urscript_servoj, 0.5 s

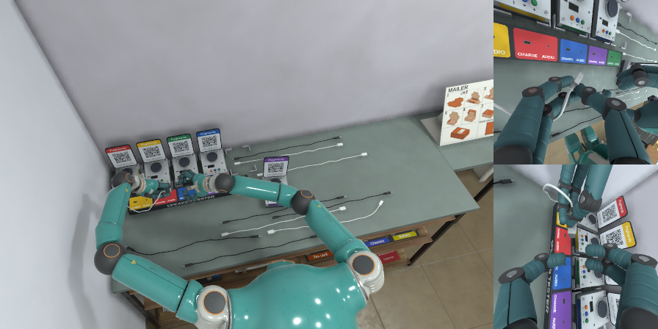R joints 98 9 -58 64 -125 45 -122, 602 282 194, 45 70 -55, 76 2 65, 25, tips 0 -22 130, 12 20 131, -12 20 131. L joints 107 83 -95 73 -42 64 -84, 597 350 186, 23 -50 -83, 2 -85 52, 0, tips 0 5 144, 12 -11 147, -12 2 144. Torso joints 438. Base. Camera -212 183 1388, 58 -12 -80, -22 -97 -1
servoj([1.7180, 0.1594, -1.0037, 1.1103, -2.1868, 0.7818, -2.1293]) # right
rq_move(204) # right
set_thumb([0.000, -0.022, 0.130]) # right
set_index([0.012, 0.020, 0.131]) # right
set_middle([-0.012, 0.020, 0.131]) # right
servoj([1.8721, 1.4530, -1.6667, 1.2767, -0.7332, 1.1142, -1.4711]) # left
rq_move(255) # left
set_thumb([0.000, 0.005, 0.144]) # left
set_index([0.012, -0.011, 0.147]) # left
set_middle([-0.012, 0.002, 0.144]) # left
set_torso([0.438])
set_base([0.000, 0.000, 0.0000])

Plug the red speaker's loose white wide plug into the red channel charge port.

servoj([1.6099, 0.4256, -0.9597, 1.4914, -2.1835, 0.8873, -2.0676]) # right
set_index([0.012, 0.020, 0.130]) # right
servoj([1.9117, 1.3680, -1.6956, 1.2273, -0.9671, 1.1208, -1.6419]) # left
set_thumb([0.000, -0.021, 0.127]) # left
set_index([0.012, 0.015, 0.134]) # left
set_middle([-0.012, 0.017, 0.135]) # left
set_base([0.000, 0.000, 0.0002])
